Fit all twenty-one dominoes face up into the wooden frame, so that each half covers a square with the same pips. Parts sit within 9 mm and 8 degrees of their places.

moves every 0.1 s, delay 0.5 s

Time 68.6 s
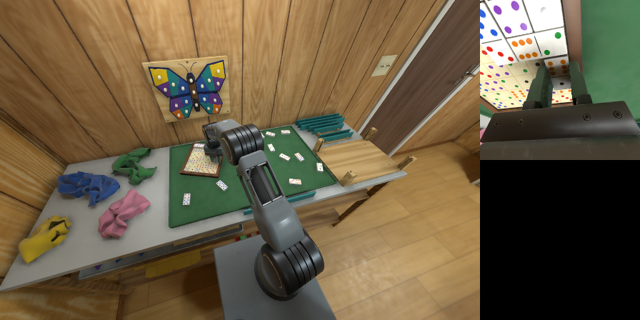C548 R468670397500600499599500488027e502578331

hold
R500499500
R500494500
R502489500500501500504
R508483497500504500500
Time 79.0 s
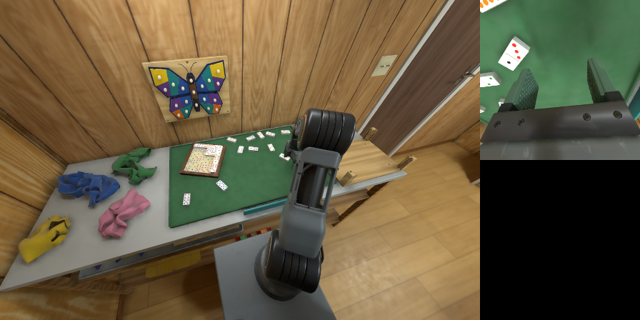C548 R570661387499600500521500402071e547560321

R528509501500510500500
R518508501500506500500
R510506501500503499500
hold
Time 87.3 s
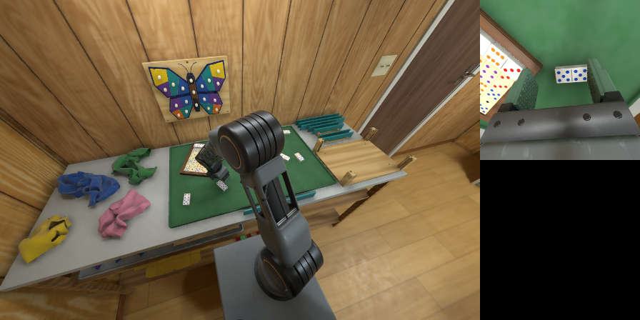C548 R480664363520596521573500431071e506554306

hold
R500506500500500500496
R500512500
R499513500
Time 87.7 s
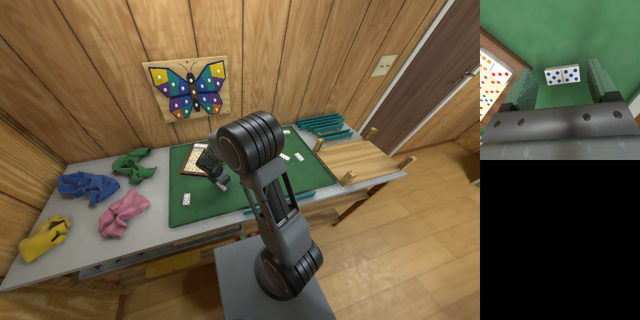C548 R481665361522595522570500429071e505554306

R499510500
R500507500
R500504500500500500482
hold
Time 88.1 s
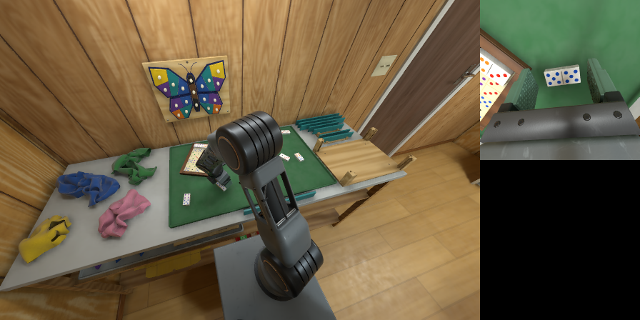C548 R481667361522595521570500429071e505554306

R500500500
hold
R500499500
R500492500
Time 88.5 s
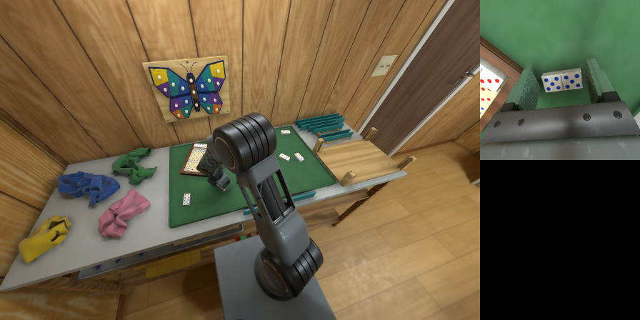C548 R481671361522595521570499429058e503557309

R500484501500500500490
R498478505500499500500
R494476510500497500500
R489478517500494500500
R486482525500492500500
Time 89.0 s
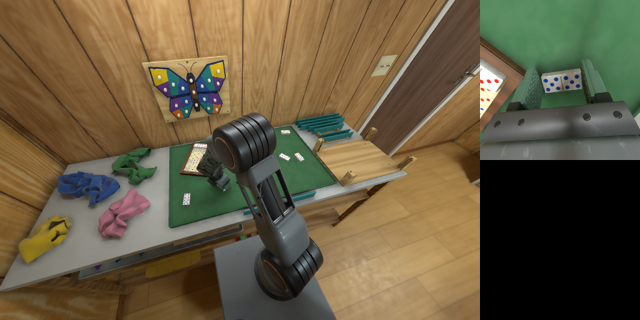C548 R481670361522595521570500429056e503556308

R482490532500490500500
R479497535500489500500
R478500537500488500500
R478500537500488500500
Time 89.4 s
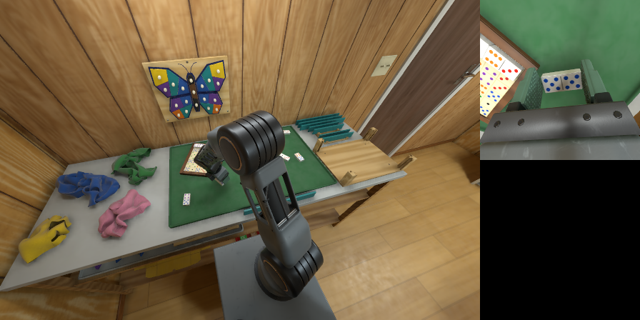C548 R478660366521595523574500433056e506554306

R478500537500488501500
R477500537501488501500
R478500538501488500500
R478500537500488500500
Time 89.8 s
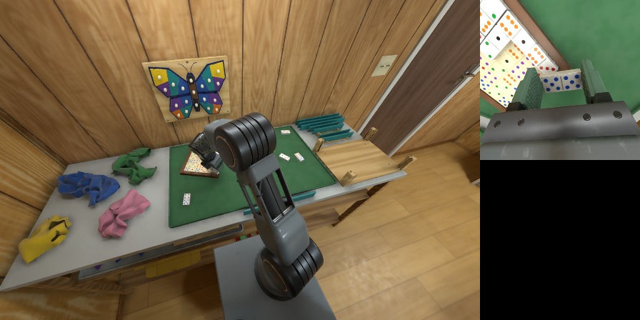C548 R469658380517595525584499445056e502559313

R478501537500488500500
R478502537501488500500
R480504534501489501500
R482506530501491501500
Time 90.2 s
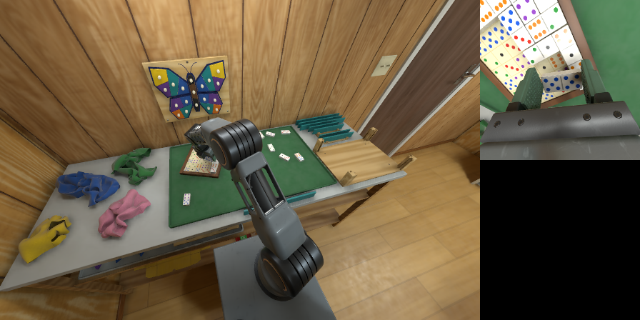C548 R459658397512595528592500462056e497570322

R486508524501493500500
R489509518500494500500
R493506511500496500500
R497504506
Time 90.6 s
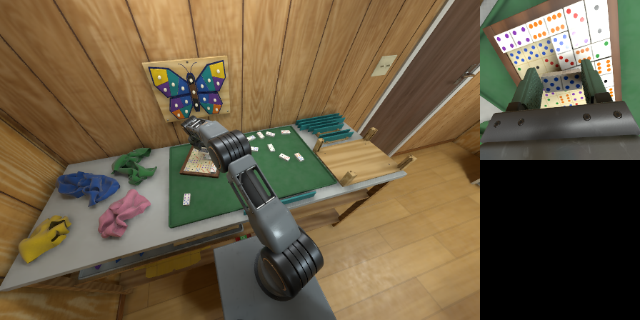C548 R450659412507595529598500479056e493586330

hold
R500501501
hold
R500500500
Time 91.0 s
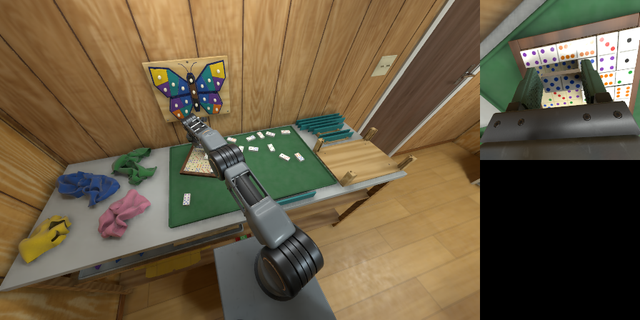C548 R445663420504595530599500488056e490604335

hold
R500504499500499501500
R500509500
R501509501
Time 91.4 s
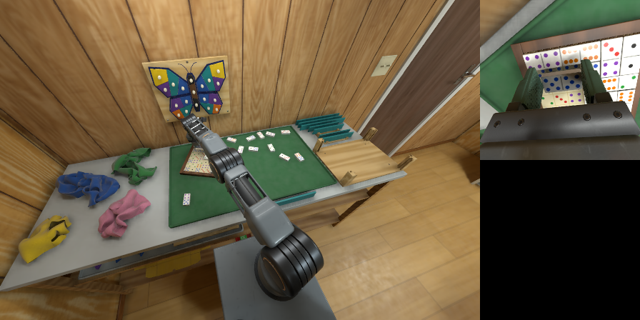C548 R445663421504595530599500488056e490606336

R502507502501500500500
R502504501
R501502500500500500500
R500501500
R500501500500500500511
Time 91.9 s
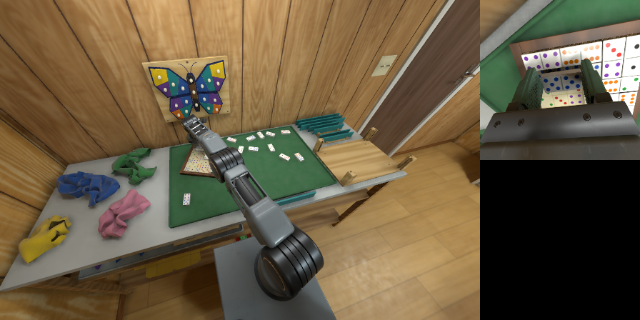C548 R445666421503595530599501489056e490606336

hold
hold
hold
hold
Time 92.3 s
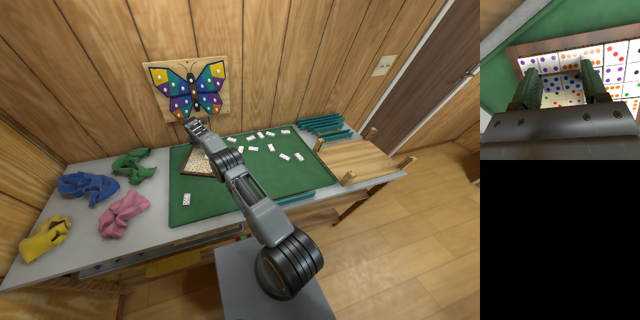C548 R445667421503595530599501489056e490606336

hold
R500499500
R500495500
R502490501500500500504
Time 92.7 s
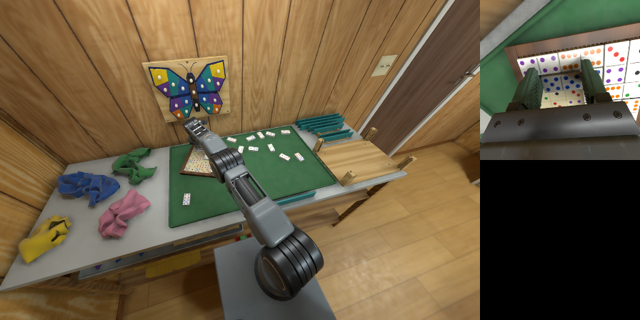C548 R445668421503595531599501489058e490606336

R508487504501501500500
R516487509502503499500
R527491516503505499500
R538497522505507499500
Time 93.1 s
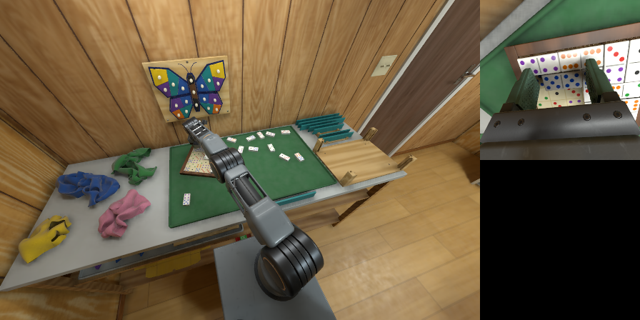C548 R445667421503595530599501489067e490606336

R549500527506510499500
R554500530507511499500
R552502529506510498500
R546504526505508498500
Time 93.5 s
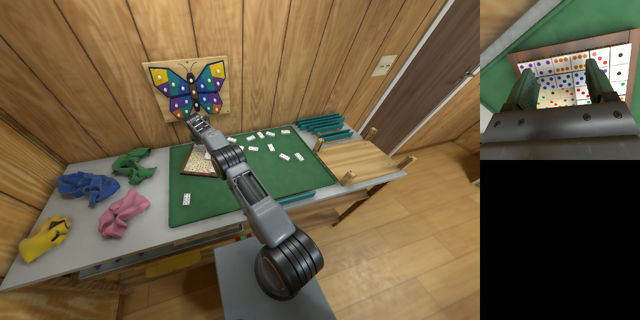C548 R452662426505594533599500484071e493602337

R536506520505507498500
R527506514504506498500
R516505509
R509504506501501499500
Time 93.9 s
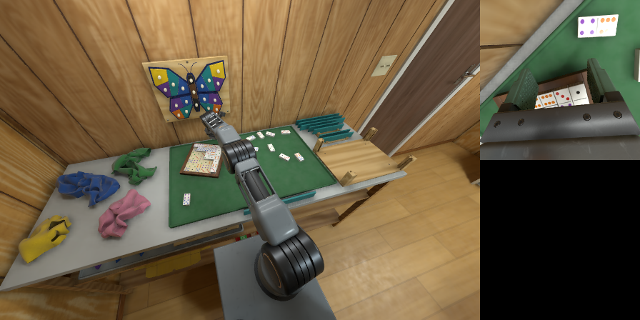C548 R472662436511591540596501471071e500600340

R504502503501501500500
hold
hold
hold
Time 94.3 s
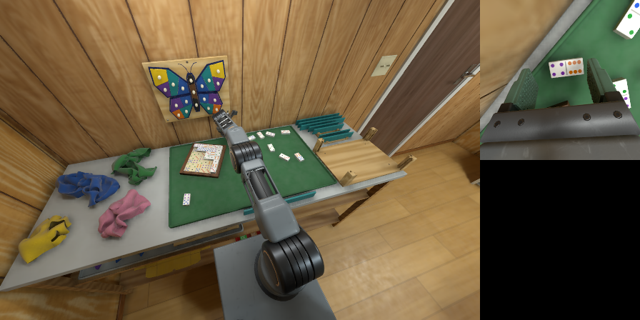C548 R487665445518588544593500462071e506606344

R499507500500500500496
R500513499
R500514500
R500509500
R500507500
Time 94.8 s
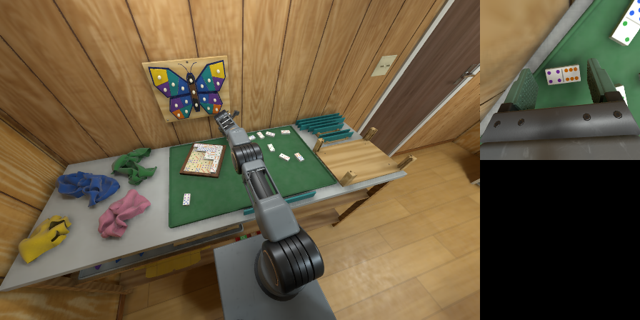C548 R488665446518588544592501461071e507607344

R500504500500500500482
hold
hold
hold
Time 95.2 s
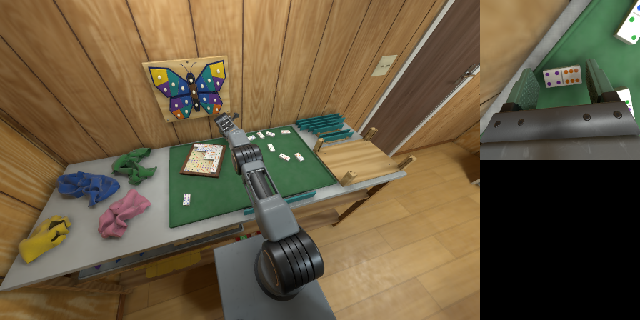C548 R488670445518588544592501461067e507609345

R500498500
R500491500
R499484499499499500490
R497478494497494499500
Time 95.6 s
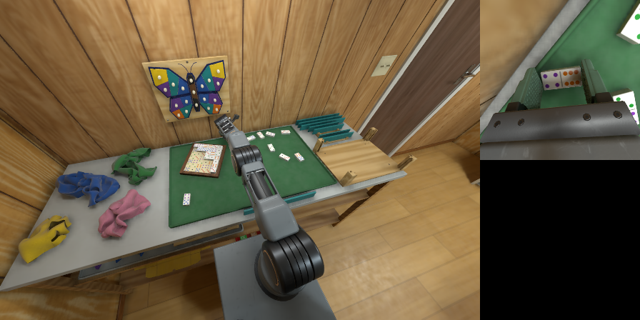C548 R488671445518588544592500461056e507610345

R494475489495489499500
R490476481491481499500
R486482474488472500500
R482490467488465501500
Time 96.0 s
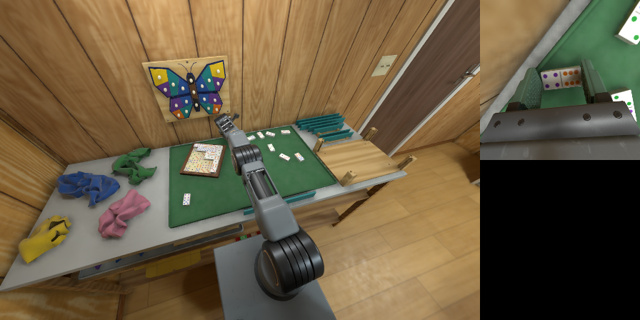C548 R488668445518588544592500462056e507608345

R479497462488461502500
R478500461490459503500
R478500461493459505500
R478499460497460507500
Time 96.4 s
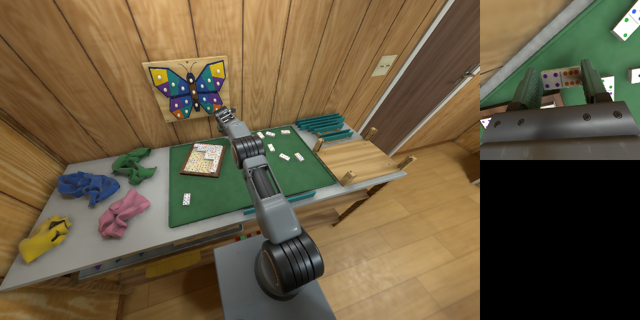C548 R483658438507593537599496490056e508593341

R478499460499461508500
R478501460502462508500
R478503461505465509500
R480505465506469509500
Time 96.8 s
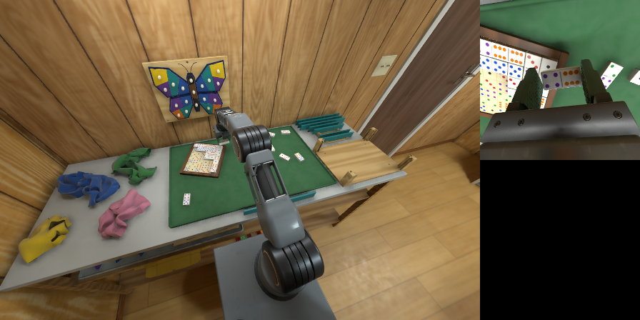C548 R474657421485597521588503548056e509580335

R483507469507474507500
R486509475507480506500
R490508481506485504500
R494507489503490503500
